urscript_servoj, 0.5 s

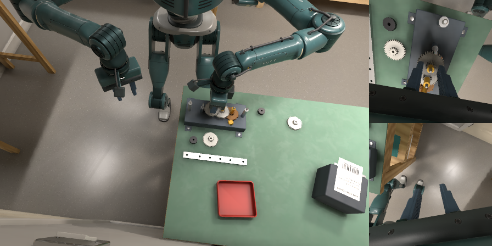R joints 98 41 -87 101 -83 97 -148, 460 -172 161, 1 0 -100, 48 -88 1, 37. L joints 94 34 -95 104 92 -87 -25, 443 114 86, 0 0 -100, -100 8 0, 29. Torso joints 368. Base. Camera 815 -4 735, -42 3 -91, -4 100 5
servoj([1.7089, 0.7233, -1.5104, 1.7621, -1.4493, 1.6975, -2.5909]) # right
rq_move(169) # right
servoj([1.6417, 0.5950, -1.6572, 1.8085, 1.6123, -1.5136, -0.4361]) # left
rq_move(189) # left
set_torso([0.368])
set_base([0.000, 0.000, 0.0000])

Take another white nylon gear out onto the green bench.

servoj([1.6342, 0.5949, -1.6582, 1.8096, 1.6035, -1.5092, -0.4340]) # left
rq_move(233) # left
